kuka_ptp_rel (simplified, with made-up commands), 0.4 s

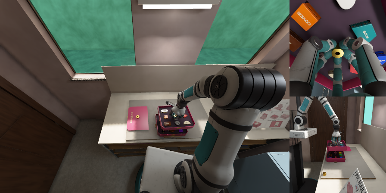R joints -4 21 126 -1 33 80, 476 27 189, 0 -1 -100, 25 -97 1, 18, tips 0 -18 147, 17 -5 146, 9 13 147, -10 13 147, -16 -6 147. Torso joints 738. Base. Camera 19 203 921, 64 13 -76, 20 -98 0

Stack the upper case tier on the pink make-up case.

PTP_REL {A1 -1.54, A2 -0.66, A3 1.07, A4 0.36, A5 -0.40, A6 5.67}
GRIP(3.0)
SET_index({index_x 0.2, index_y -1.8, index_z 0.7})
SET_middle({middle_x 1.1, middle_y -0.4, middle_z 0.3})
SET_little({little_x -0.2, little_y 1.4, little_z 0.1})
